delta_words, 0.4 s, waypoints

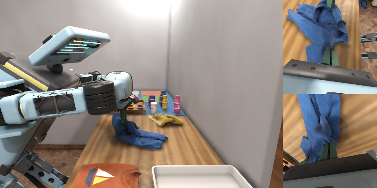R -83 347 919, 4 99 16, -37 16 -91, 3. L -113 377 1087, 7 73 -68, -100 8 -2, 2. Base. Camera 455, 0 22 98, 100 -2 0

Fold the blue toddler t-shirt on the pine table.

R right 4 up 25 near 32 tipaway 1 cw 12 close 3 L right 14 up 34 near 7 tipaway 5 ccw 2 tipright 1 close 2 B500500500
